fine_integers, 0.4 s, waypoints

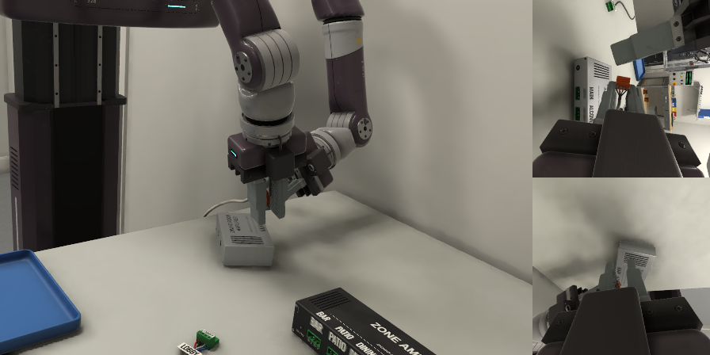R 536 -22 893, -9 25 -96, -26 -94 -22, 20. L 487 16 889, 5 -93 -37, -43 -36 83, 19. Camera 1034 -545 1196, -66 68 -33, 68 72 11
53596,-2176,89295,-28741,3678,1800,2050,48654,1613,88940,19272,-4053,3438,1887

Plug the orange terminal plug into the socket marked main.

53157,-2575,88734,-29048,5026,2054,2750,49184,3766,88623,19239,-9747,3989,0
